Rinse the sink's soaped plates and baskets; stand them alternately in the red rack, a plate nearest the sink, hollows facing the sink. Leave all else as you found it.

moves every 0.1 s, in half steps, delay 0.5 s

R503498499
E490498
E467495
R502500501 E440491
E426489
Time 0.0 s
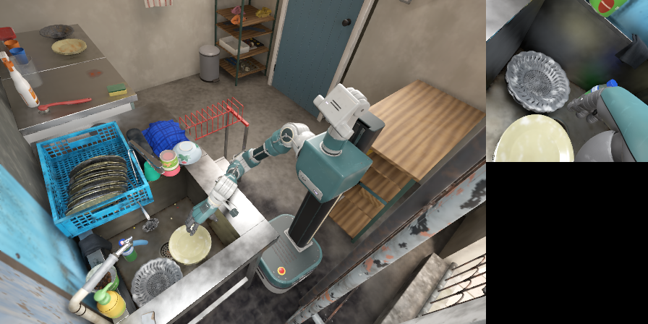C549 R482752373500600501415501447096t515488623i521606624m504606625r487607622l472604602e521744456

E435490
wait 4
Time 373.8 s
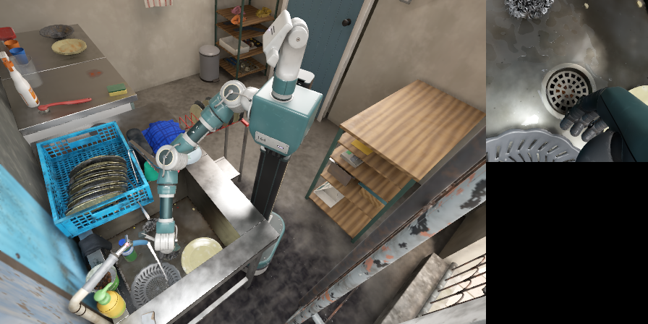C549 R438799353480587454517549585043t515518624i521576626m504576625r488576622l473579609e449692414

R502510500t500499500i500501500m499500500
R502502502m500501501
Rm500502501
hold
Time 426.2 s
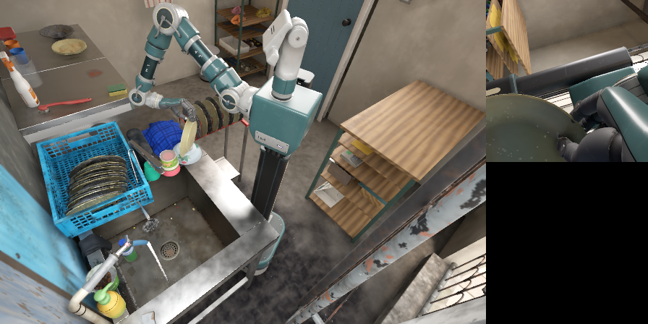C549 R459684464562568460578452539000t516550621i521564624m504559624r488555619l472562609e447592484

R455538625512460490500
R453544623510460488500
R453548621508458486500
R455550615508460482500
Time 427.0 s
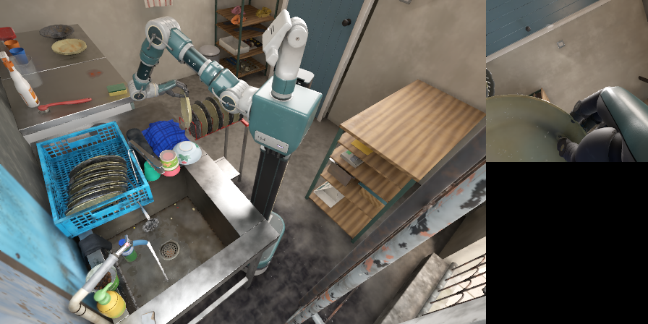C549 R443693520573568510547440565000t516550621i521564624m504559624r488555619l472562609e439604484

hold
R502498500500498500500
R502500500
hold
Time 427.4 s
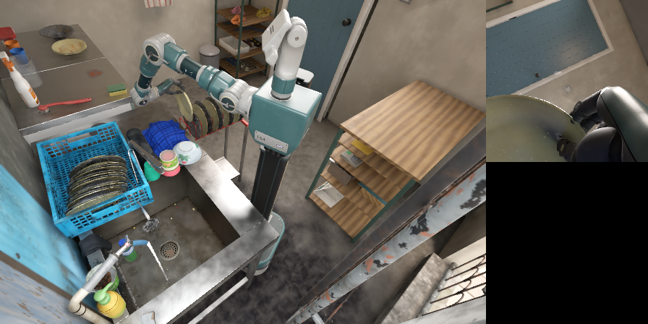C549 R436702539576559527525434571000t516550622i521563624m504559624r488555619l472562609e434619485

hold
R500502500500498496500
R500508500500498492500
R500524502500498492500
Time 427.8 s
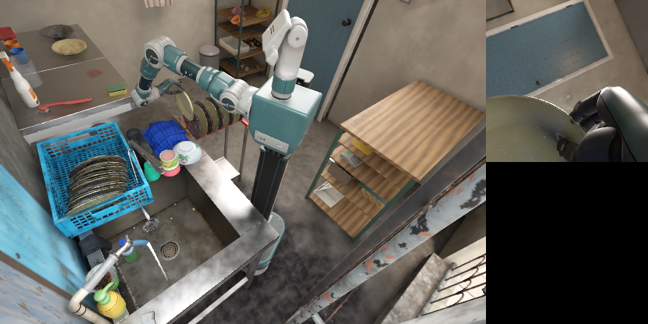C549 R435703542576557531521433571000t516550622i521563625m504559625r488555619l472561609e433622486

R500540502500498494500
R502550502
R504554500498500502500
R506556498496502510500
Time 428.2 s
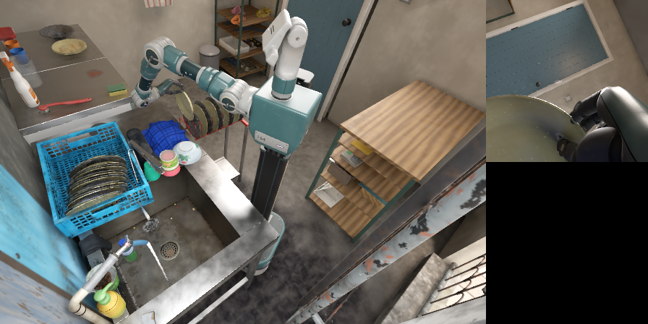C549 R434704542577556532519433571000t516550622i521563625m504559625r488555619l472561609e433623486

R508558498492506518500
R510558500489510524500
R510558500485514528500
R510554500485514528500
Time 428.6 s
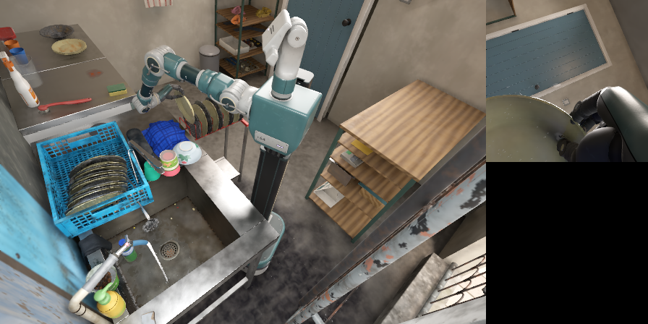C549 R434712543579553532516432572000t516550622i521563625m504559625r488555619l472561609e432632487

R510550498487512526500
R508544498491508522500
R506540496493506520500t501517491i499484494m500493497r500500501
R506530496496504514500
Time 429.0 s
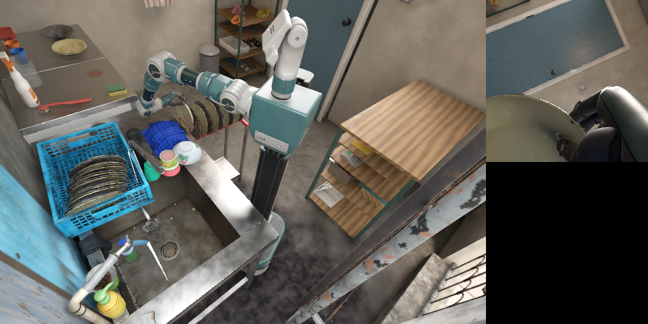C549 R435725543572565525529440575000t516550622i521563625m504559625r488555619l472561609e432638488

R506522496498504508500
R504514496500502504500t501518491i499486495
R502510498
hold
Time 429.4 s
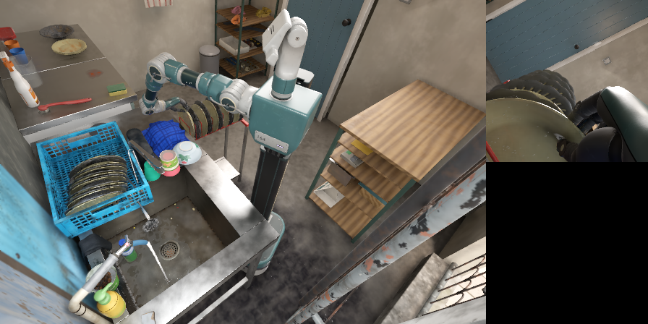C549 R436736543561578513544453576000t516549622i521563625m504559625r488555619l472561609e433640488

hold
hold
Rt501512495i500491497m501495498
Rt500503499i500498500m500499500
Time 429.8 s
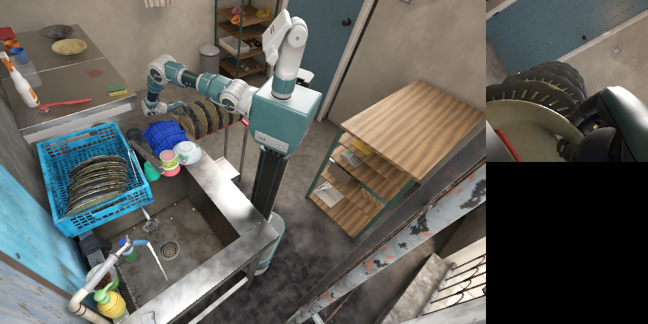C549 R437741542557581512548456576000t516549622i520563624m504559625r488555620l472561609e433642488

Rt500499500i500501500m500501500r500501500l500501500
Rt500498500i500501500m500501500r500502500l500502500
R504502496t500498500i500501500m500502500r500503500l500503500
R504502496t500497500i500502500m500502500r500503500l500503500
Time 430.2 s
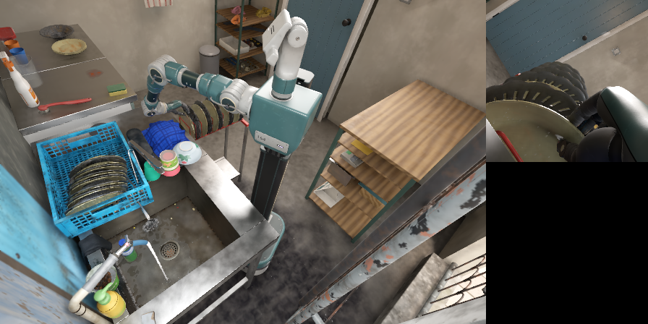C549 R437741542557581512548456576000t515549622i520563624m504559625r488555620l472561609e433643488

Rt499489501i500507500m500507500r500508501l500507500
Rt499479502i501515500m500511500r500512501l500511500
Rt500480501i501512500m500508500r500511501l500508500
Rt500486501i501506500m500503500r500507501
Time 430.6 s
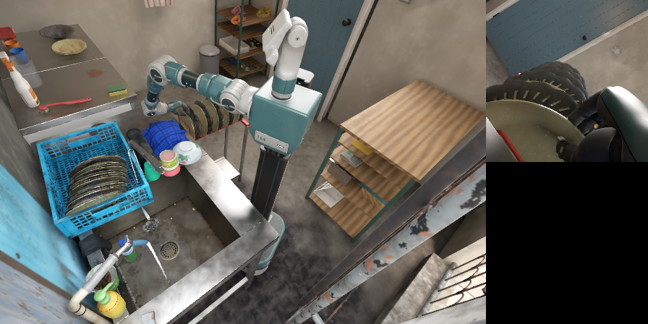C549 R437742542557582512548456576001t516547622i520565625m504561625r488556620l472562609e433643488

Ri501499500
Rt500497500i500497500
Ri500496500
Rt500499500i500496500
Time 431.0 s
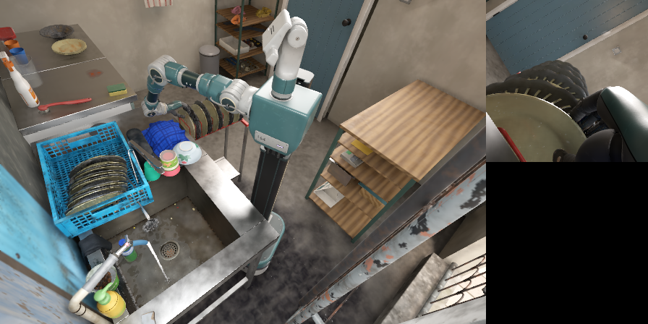C549 R437742542557582511548456576025t515533624i520576625m504570625r488566621l472571609e433643488

Ri500496500r500501500
R500496498i500496500
R500492496
R496480494
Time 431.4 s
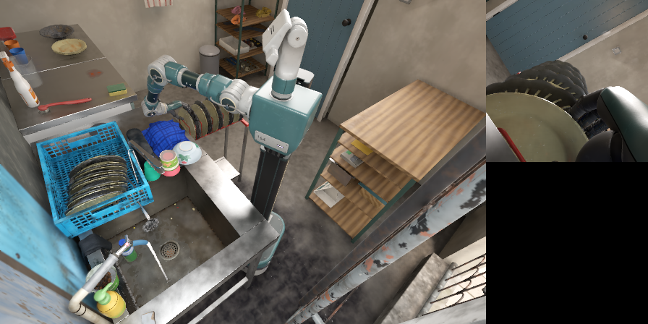C549 R437742542557582511548456576036t515523624i521577625m504571625r488571622l472573609e433643488

R492466492
R486446490502500500500
R484426484
R481406474494500502500
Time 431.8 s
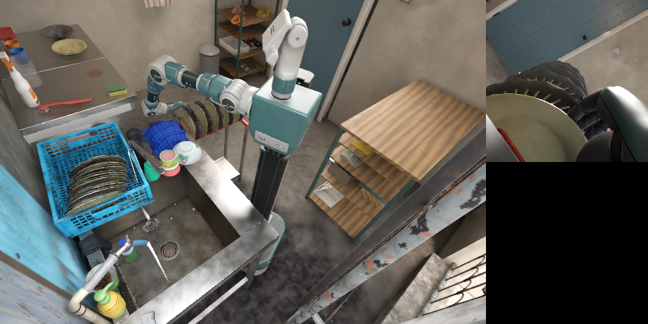C549 R437742542557582511548456576034t515522624i521573625m504571625r488572622l472573609e433643488

R483398458482502504500
R490406438466504505500
R502424422450504505500e532402499
R510446412438504508500e542416515
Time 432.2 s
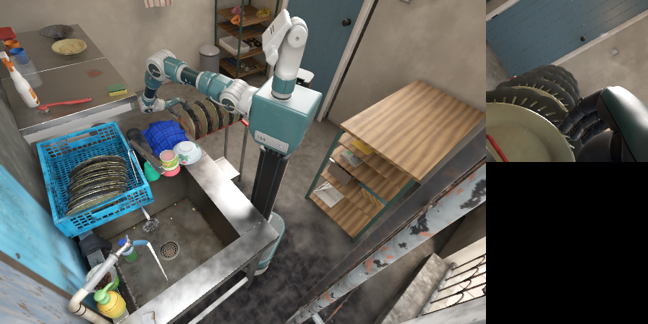C549 R434733541557581512548455576034t515522624i521571625m504571625r488572622l472573609e432637487

R516462408432502510500
R522476407430500510500
R524482407430498510500
R523490405430496510500
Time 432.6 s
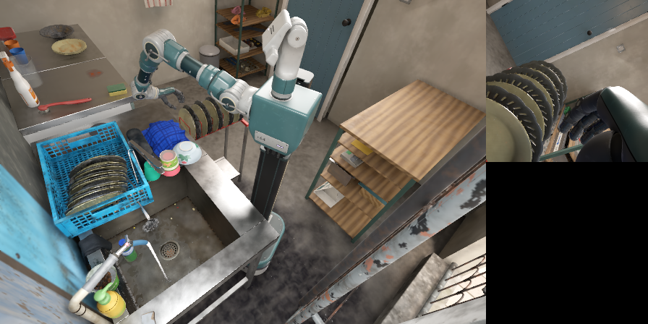C549 R431714530554584498550470581034t515522624i521571625m504571625r488572622l472573609e434616484

R521494403430494510500
R523496399430492510500
R523498397430490512500
R521500395432488512500
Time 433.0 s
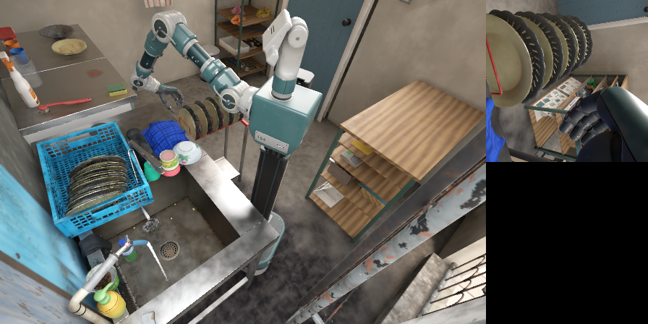C549 R433707512548579463551508585034t515522624i521571625m504571625r488572622l472573609e444599488

R519500393432486512500
R519498387434484512500
R517496384436482514500
R515496378438480514500
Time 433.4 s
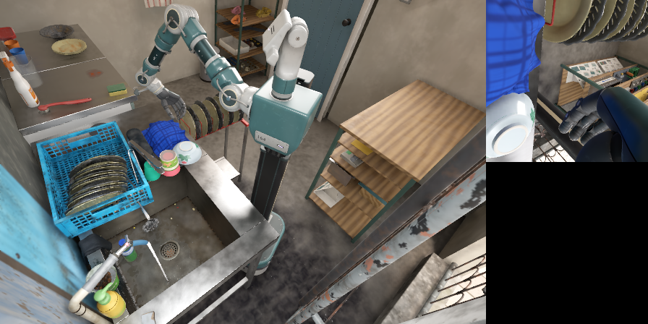C549 R438704488546552428545557569034t515522624i521571625m504571625r488572622l472573609e454596497

R513494374438476516500
R509490372442474518500
R509486370447472519500
R506482366449472521500
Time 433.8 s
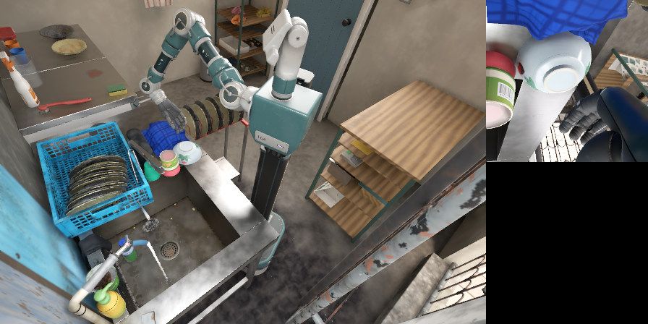C549 R442703465551518416532587538034t515522624i521571625m504571625r488572622l472573609e458603507

R506478364451470525500
R504472362455470527500
R502468362461468529500
R502464362465470533500
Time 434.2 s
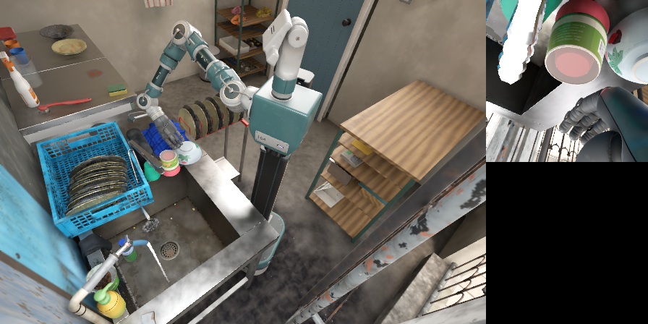C549 R444700440565490425517598502034t515522624i521571625m504571625r488572622l472573609e455616510

R502460362469470535500
R500454364475472539500
R496450366479474543500
R495448370483478546500
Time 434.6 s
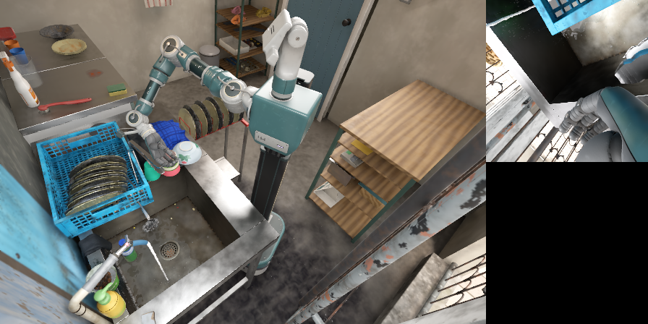C549 R446695412583481447503596470034t515522624i521571625m504571625r488572622l472573609e444629503

R493446372489482550500
R491444378495486554500e469504397
R489444382501492556500e475486391
R489442388506498558500
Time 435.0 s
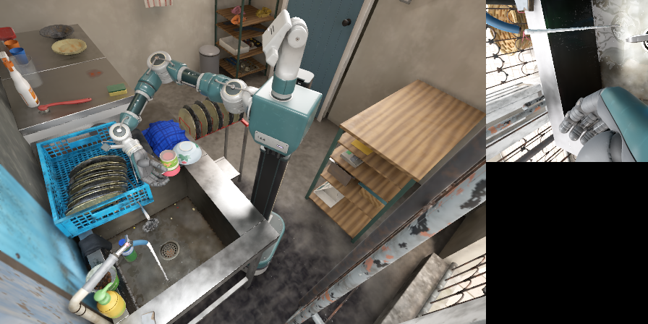C549 R445687385595496470488586450034t515522624i521571625m504571625r488572622l472573609e432639488

R487444394508502560500
R485444402512508562500
R486446410514514562500
R488450418514518560500
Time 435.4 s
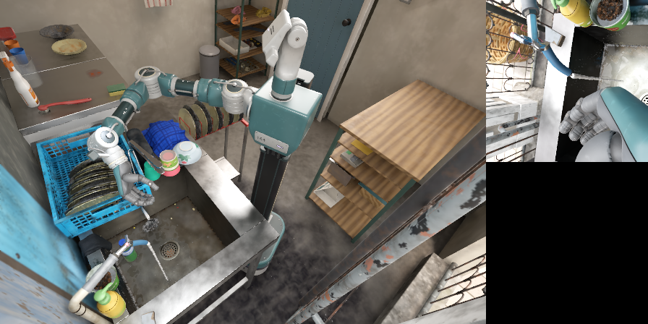C549 R443678359594529482466574442034t515522624i521571625m504571625r488572622l472573609e425644467

R490456430511518554500
R493466452509516542500e520454439
R495478474505512528500
R498492492
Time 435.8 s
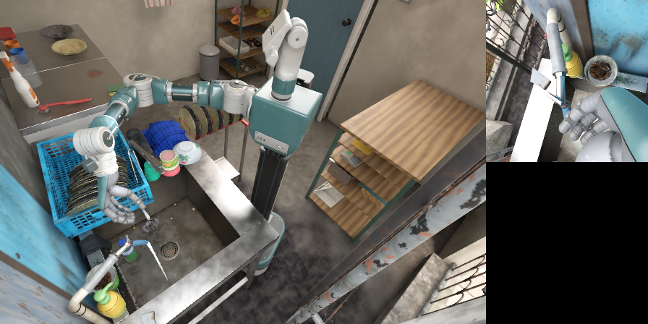C549 R439669339577562484440559446034t515522624i521571625m504571625r488572622l472573609e422637443

R500500500500502504500
hold
hold
hold
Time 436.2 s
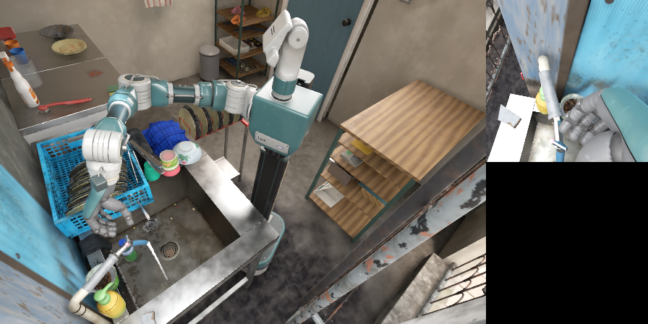C549 R435660323545588483416535459034t515522624i521571625m504571625r488572622l472573609e426626425

hold
R506500502
hold
R504500502
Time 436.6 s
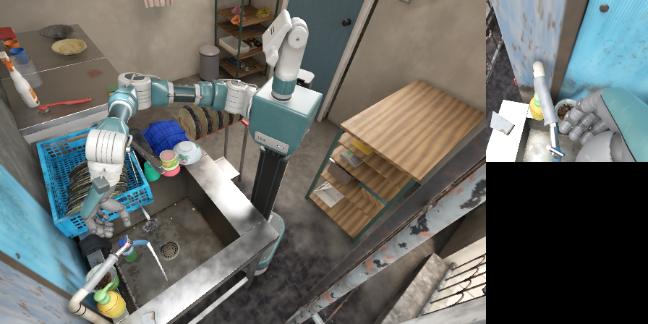C549 R434660323541589483414532461034t515522624i521571625m504571625r488572622l472573609e427625423

hold
hold
hold
hold
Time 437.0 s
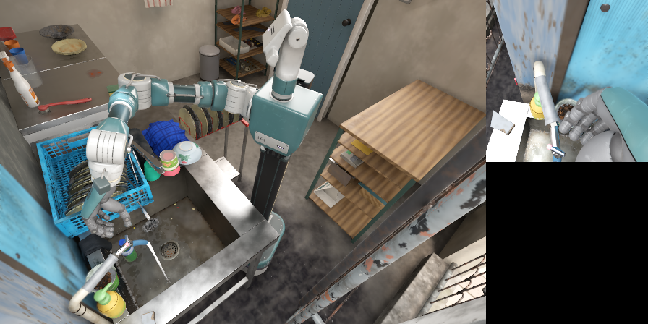C549 R434660323541589483414532461034t515522624i521571625m504571625r488572622l472573609e427625423

hold
hold
hold
hold
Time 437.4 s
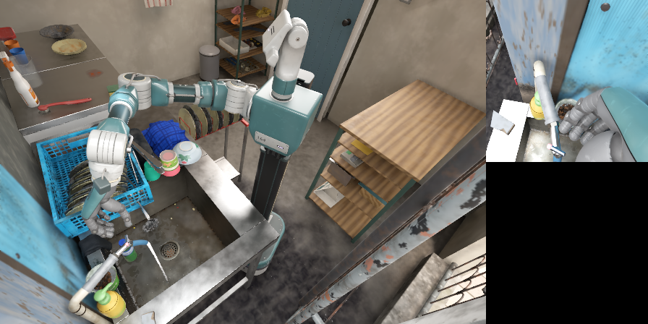C549 R434660323541589483414532461034t515522624i521571625m504571625r488572622l472573609e427625423

hold
hold
hold
hold
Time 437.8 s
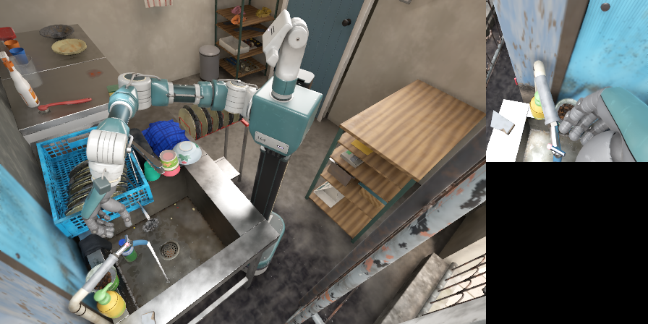C549 R434660323541589483414532461034t515522624i521571625m504571625r488572622l472573609e427625423

hold
hold
hold
hold
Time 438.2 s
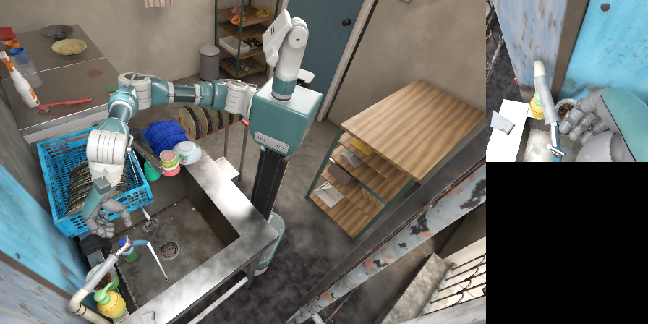C549 R434660323541589483414532461034t515522624i521571625m504571625r488572622l472573609e427625423

hold
hold
hold
hold
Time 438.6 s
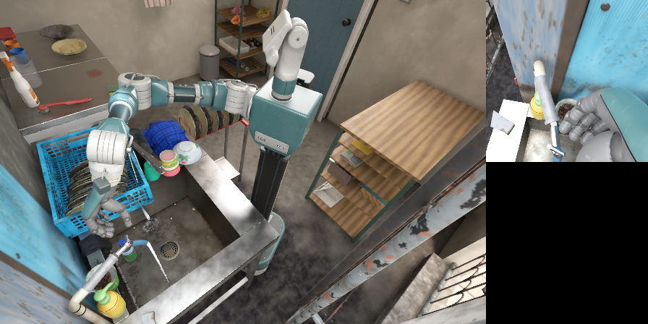C549 R434660323541589483414532461034t515522624i521571625m504571625r488572622l472573609e427625423

hold
hold
hold
hold
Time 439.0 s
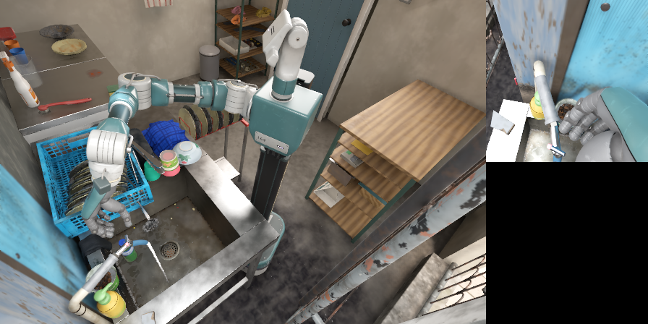C549 R434660323541589483414532461034t515522624i521571625m504571625r488572622l472573609e427625423

hold
hold
hold
hold
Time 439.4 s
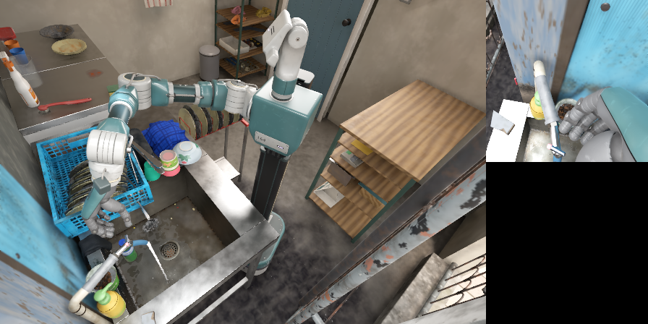C549 R434660323541589483414532461034t515522624i521571625m504571625r488572622l472573609e427625423

hold
hold
hold
hold
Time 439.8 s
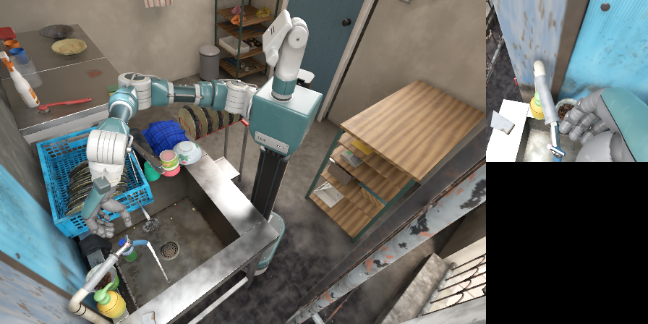C549 R434660323541589483414532461034t515522624i521571625m504571625r488572622l472573609e427625423

hold
hold
hold
hold
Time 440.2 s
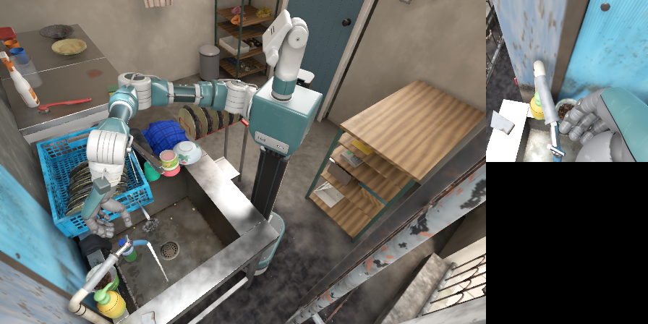C549 R434660323541589483414532461034t515522624i521571625m504571625r488572622l472573609e427625423

hold
hold
hold
hold
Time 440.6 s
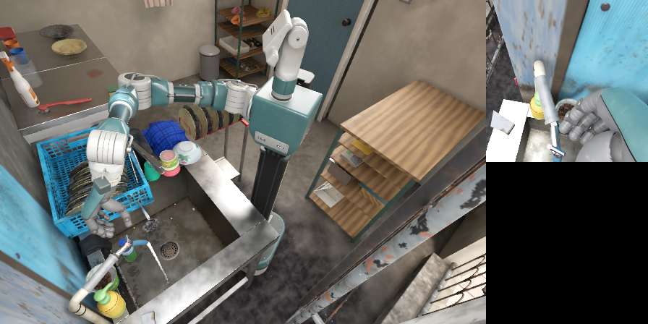C549 R434660323541589483414532461034t515522624i521571625m504571625r488572622l472573609e427625423

hold
hold
hold
hold
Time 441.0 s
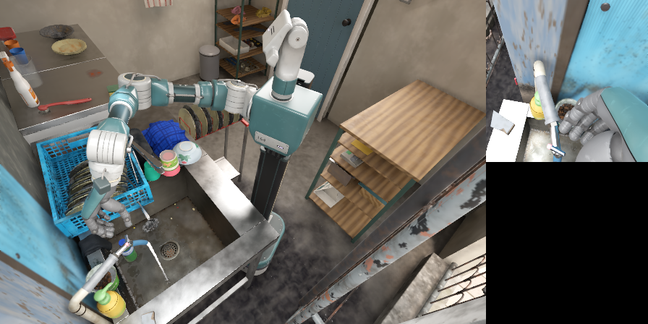C549 R434660323541589483414532461034t515522624i521571625m504571625r488572622l472573609e427625423

hold
hold
hold
hold
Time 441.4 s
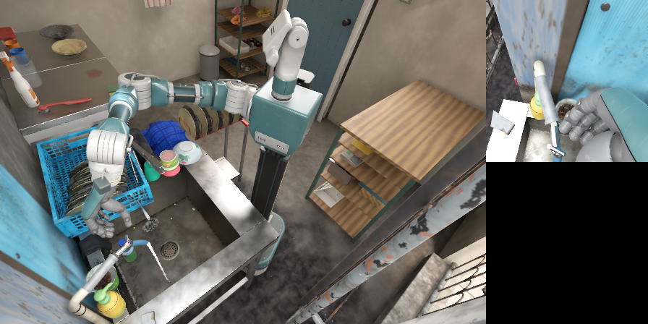C549 R434660323541589483414532461034t515522624i521571625m504571625r488572622l472573609e427625423

hold
hold
hold
hold
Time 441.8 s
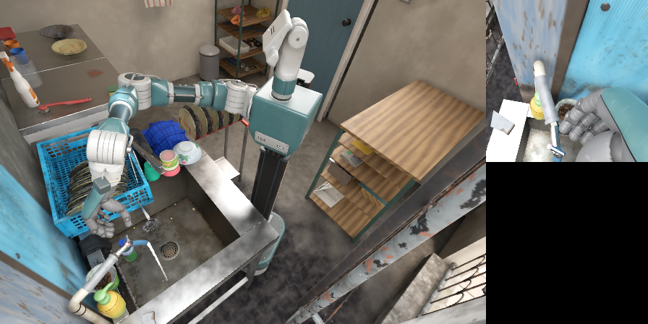C549 R434660323541589483414532461034t515522624i521571625m504571625r488572622l472573609e427625423

hold
hold
hold
hold
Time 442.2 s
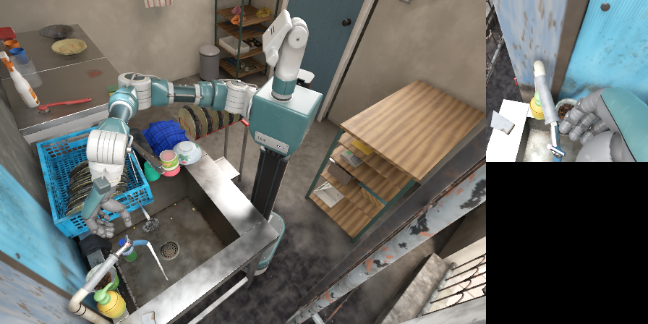C549 R434660323541589483414532461034t515522624i521571625m504571625r488572622l472573609e427625423

hold
hold
hold
hold
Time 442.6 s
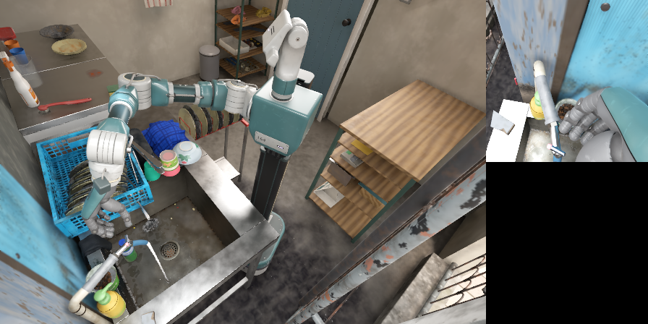C549 R434660323541589483414532461034t515522624i521571625m504571625r488572622l472573609e427625423

hold
hold
hold
hold
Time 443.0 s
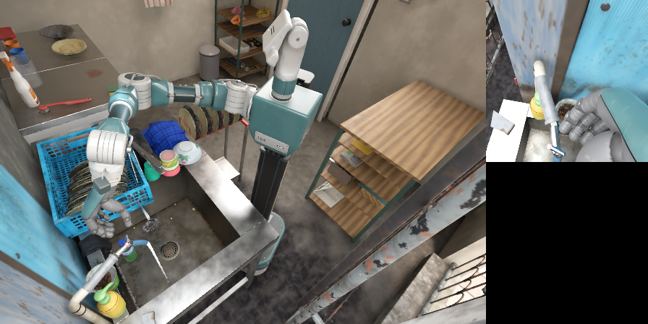C549 R434660323541589483414532461034t515522624i521571625m504571625r488572622l472573609e427625423

hold
hold
hold
hold
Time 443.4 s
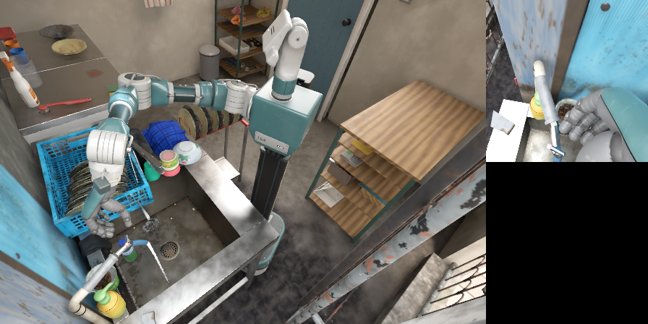C549 R434660323541589483414532461034t515522624i521571625m504571625r488572622l472573609e427625423

hold
hold
R504506502r500499500l501498500
R504516502t500504500i500496500m500496500r500495500l501495500
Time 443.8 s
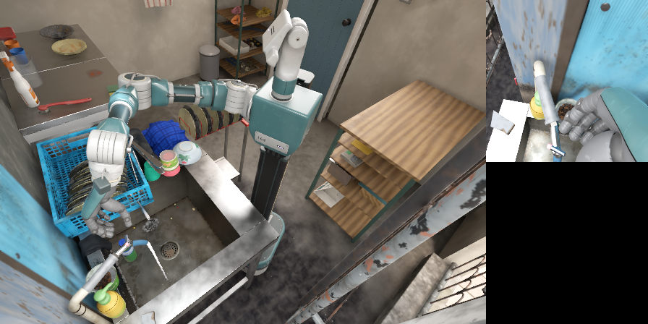C549 R434660323541589483414532461034t515522624i521571625m504571625r488572622l472573609e427625423

R504532502
R502544502502500500500t500504500i500496500m500496500l500497500
R502550502t500503500i500499500m501500500
R504548502t501512497i500495499m500497499
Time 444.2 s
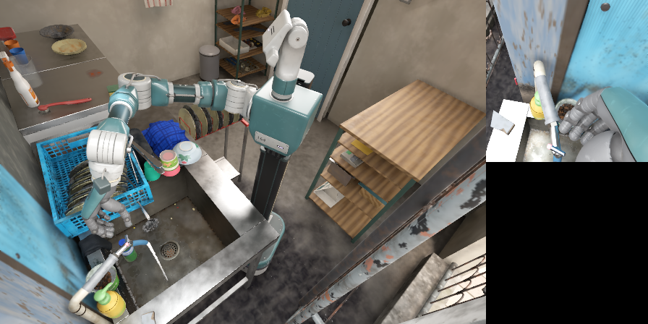C549 R434660323541589483414532461034t515522624i521571625m504571625r488572622l472573609e427625423

R504542504t500502499i500499500m500499500
R504534502t501511497i500494499m500496499
R504524502t499494502i500501501m500501501
R504514500
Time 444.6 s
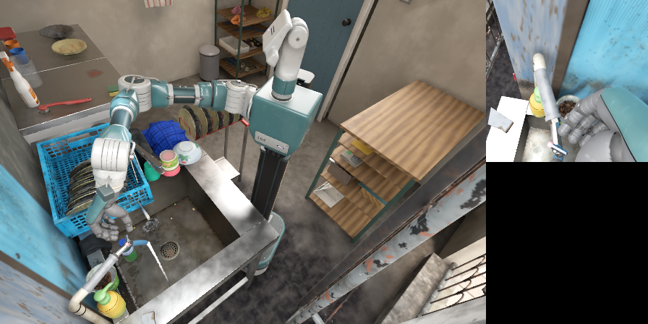C549 R434667323541589483414533461025t515527624i521567625m504567625r488567622l473569609e426627424

Ri500503501
hold
hold
hold
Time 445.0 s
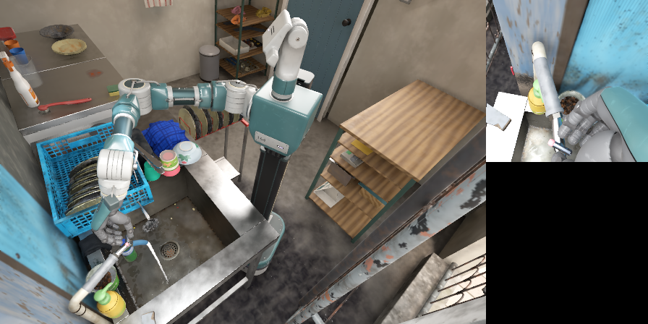C549 R434675323541590484414533461017t516533623i521564625m504565625r488567622l473568609e425631424

hold
R502498502
hold
hold
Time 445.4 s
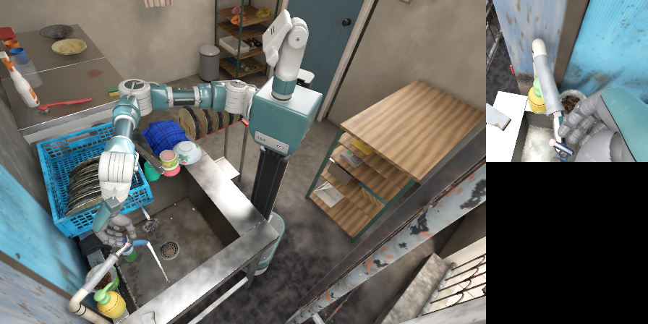C549 R435677323541589483414533461023t515528625i521566626m504566625r488567622l473568609e425632424

R502498500
hold
Rt500503500i500498500m500498500r499498500l500499500
Rt500506500i500494500m500495500r499495500l500495500
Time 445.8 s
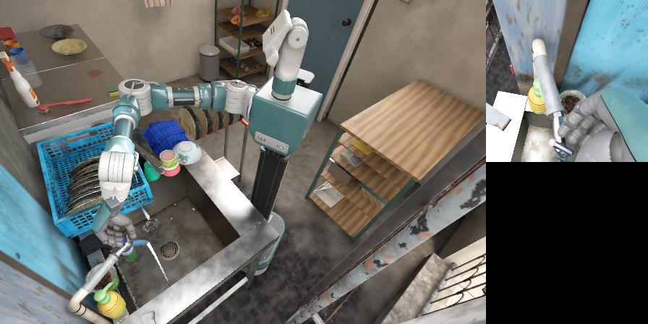C549 R434677323541590484414533461023t515528625i521566626m504566625r488567622l473568609e425632424

Rm500495500r500495500
Rt500506500i500494500m500495500r500495500l500495500
Rt500505500i500494500m500495500r500495500l500495500
Rt500505500i500494500m500495500r500495500l500495500
